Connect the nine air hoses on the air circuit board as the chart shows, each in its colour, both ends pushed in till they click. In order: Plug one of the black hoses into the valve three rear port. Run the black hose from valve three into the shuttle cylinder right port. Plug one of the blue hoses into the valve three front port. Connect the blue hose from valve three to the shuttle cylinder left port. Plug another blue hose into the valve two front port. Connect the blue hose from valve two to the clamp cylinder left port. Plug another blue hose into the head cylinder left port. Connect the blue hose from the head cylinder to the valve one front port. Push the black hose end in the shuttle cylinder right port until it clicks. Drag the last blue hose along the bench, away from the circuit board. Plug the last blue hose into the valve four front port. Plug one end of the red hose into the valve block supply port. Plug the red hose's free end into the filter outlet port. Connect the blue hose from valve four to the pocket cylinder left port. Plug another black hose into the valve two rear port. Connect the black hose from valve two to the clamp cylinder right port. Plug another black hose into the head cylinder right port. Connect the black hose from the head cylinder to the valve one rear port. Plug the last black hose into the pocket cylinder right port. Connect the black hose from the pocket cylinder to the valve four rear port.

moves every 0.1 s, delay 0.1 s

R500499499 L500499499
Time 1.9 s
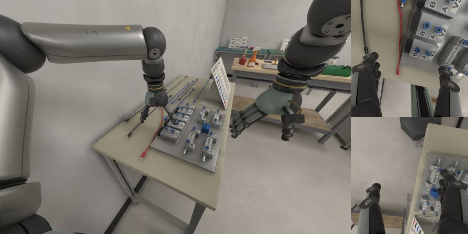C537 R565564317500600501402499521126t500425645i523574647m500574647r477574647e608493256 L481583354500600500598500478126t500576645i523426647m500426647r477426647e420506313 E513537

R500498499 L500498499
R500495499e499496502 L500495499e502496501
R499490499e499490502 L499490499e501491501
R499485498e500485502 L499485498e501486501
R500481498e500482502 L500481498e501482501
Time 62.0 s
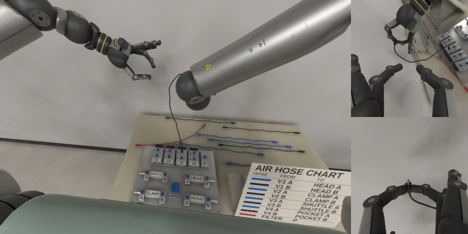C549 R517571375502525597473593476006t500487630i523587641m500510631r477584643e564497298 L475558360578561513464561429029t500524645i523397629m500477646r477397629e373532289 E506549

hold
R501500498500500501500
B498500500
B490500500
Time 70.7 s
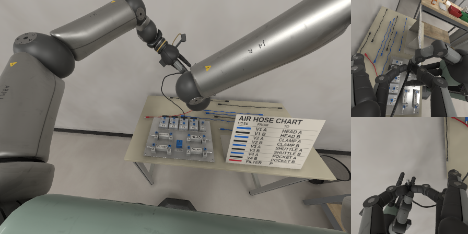C549 R517571375502525597472593476006t500486630i523587641m500510631r477584643e564497297 L515570375572567481498475403008t500514644i523405636m500489646r477405636e422529322 E506549

Rt500499500m500500501r500501500 Lt500493497i500507504r500506504
Rm500501500 Li500504503
Rt500499500 Li500505503r500504502
Rt500498500m500502500 Li500505503r500504502
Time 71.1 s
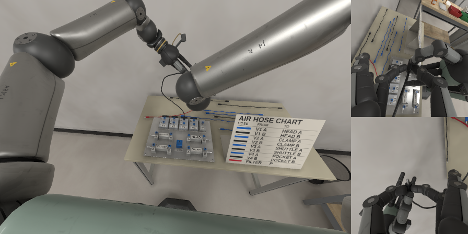C549 R517571375502525597472593476007t500486630i523587641m500510632r477585642e564497297 L515570375572567481498475403008t500514645i523412640m500488647r477411640e422529322 E506549

Rt500497500i500503498m500504500r500503498 Li500502501r500504502
Rt500493500i500507495m500507500r500508495 Li500502501r500505502
Rt500490499i500511492m500509499r500512492
Ri500511491m500509499r500510493 Li500502501r500505502
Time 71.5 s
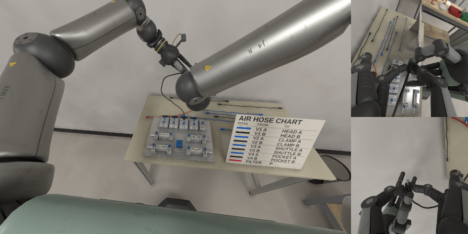C549 R517571375502525597472593476016t500482630i523591639m500515631r477590640e564497297 L515570375572567481498475403008t500514645i523415642m500488647r477417643e422529322 E506549

Rt500495499r500506495 Li500502501r500504502
Ri500506495r500504496
Rr500506494
hold
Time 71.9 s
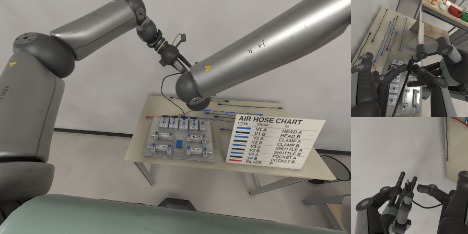C549 R517571375502525597472593476029t500475629i523601630m500522631r477595636e564497297 L515570375572567481498475403008t500514645i523417643m500488647r477422645e422529322 E506549

Ri500501499r500509493 Li500502501
hold
Rr500504496
R501499498r500502498
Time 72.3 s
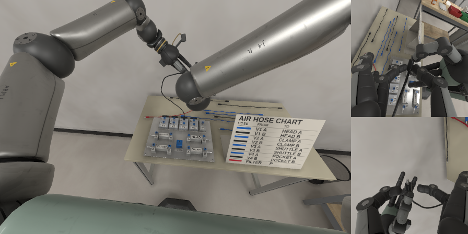C549 R517571375502525597472593476030t500475629i523601630m500523631r477602630e564497297 L515570375572567481498475403008t500514645i523418644m500488647r477422645e422529322 E506549

R502499498i500502498
R505500497
R509501496
R519503495
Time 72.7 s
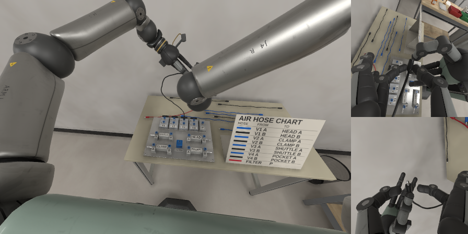C549 R518571375502525597473593476030t500475629i523601631m500523631r477603629e564497297 L515570375572567481498475403008t500514645i523419644m500488647r477422645e422529322 E506549

R528503493
R539498492e541496488 L502499497502502501500
R547491491e560500482 L502498495504506503500
R549484490498503500500e567504478 L503496492507511506500
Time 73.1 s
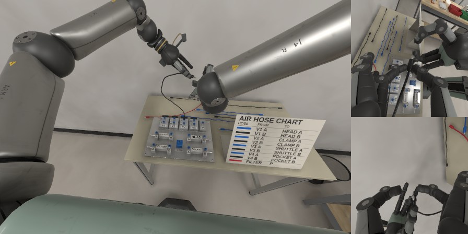C549 R532571373502525597473593477030t500475629i523601631m500523631r477603629e576496295 L515570374571568480496476403008t500514645i523419644m500488647r477422645e423529322 E506549

R547482490496506500500e552500475 L504495490510516508500
R540483491492511499500e522490478 L503495487512520509500
R532485491489516499500e494480483 L501495486514523510500
R525486491485519499500e483479487 L499495487514523511500
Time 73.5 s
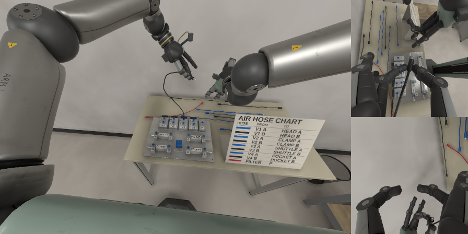C549 R550565370513533593470591472030t500475629i523601631m500523631r477603629e595494285 L515569371557579475473489404008t500514645i523419644m500488647r477422645e432518320 E506549

R523487490483521501500e482480488 L497495486514523512500
R523489490481520504500e490487489 L497496484514523512500
R525490490480518507500e496489488 L497498482514523512500
R526489490480516510500e502491486 L495498481513523512500
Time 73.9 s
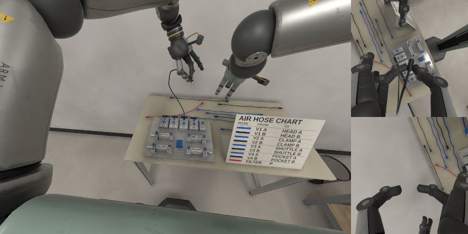C549 R563561366536557574458581459030t500475629i523601631m500523631r477603629e591486278 L515568365533592477442501419008t500514645i523419644m500488647r477422645e448504313 E506549

R526489490480513512500e509497489 L493498481513523513500
R526489490480511515500e517504492 L491498482514523513500
R526489491482509517500 L489499484515523511500t500492497i500501500m500513495
R526490491484507520500 L486500487516523509500t500493497m500511495e493477479
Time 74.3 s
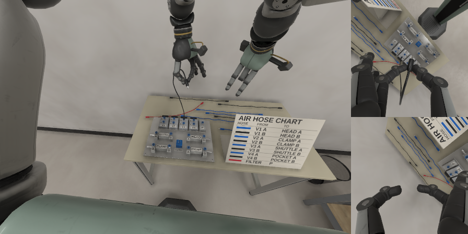C549 R574557361533582547436556448030t500475629i523601631m500523631r477603629e595484272 L511567359509599490417502444008t500514645i523419644m500488647r477422645e453493304 E506549

R526491490485505522500 L484501491516523508500i500501500
R526491490488503524500 L482501493517523506500t500492497i500502501m500513495
R526491490490501525500 L482502494517523505500t500493497m500511495
R526492490493500526500 L482502495517524503500i500502501e468492491
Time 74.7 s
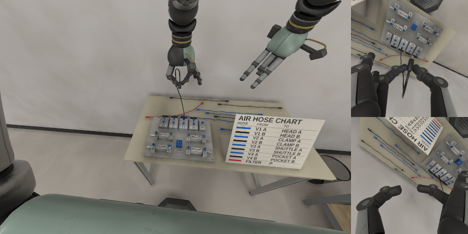C549 R585553357505596527419519444030t500475629i523601631m500523631r477603629e607489269 L503568356499599513403502477008t500514645i523421645m500489646r477422645e447484295 E506549

R525492491496500526500 L483503496516524502500e464497495
R525493491498499526500 L483505496515525500500t500492497m500512495e458503499
R523493490500498526500 L484506496513525499500m500511496e455508501
R523494490503498526500 L484506495511526498500
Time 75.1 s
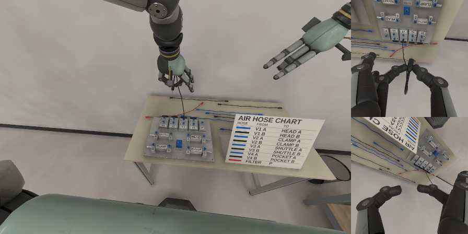C549 R596550354467592521420484442030t500475629i523601631m500523631r477603629e618498265 L497570355506593535401501514008t500514645i523422645m500489646r477422645e431482292 E506549

R523494490505498526500 L485507494509527498500t500490496m500514494e452517501
R521495490506498524500 L485507492506528498500t500492497m500512495e451523503
R518495492507499521500 L484509491503528499500t500490496m500515494e456524502
R512496494506499516500 L485514492501526500500t500488495m500517492e465521501
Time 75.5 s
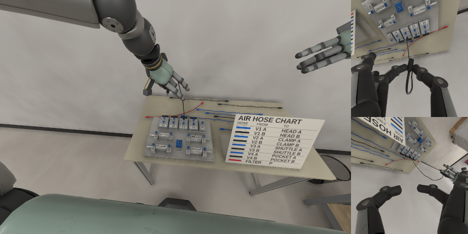C549 R606548350435572525432460438030t500475629i523601631m500523631r477603629e629508260 L491573352525589539415500553008t500514645i523422645m500489646r477422645e410488291 E506549

R507497496504499510500 L487520493500523500500t500487494m500519491e474520502
L491531494500516500500t500485493m500522489e483522509
R499500498500500501500 L494542496500509500500t500484493m500524488e488530520
L496551498500504500500t500486494m500520490
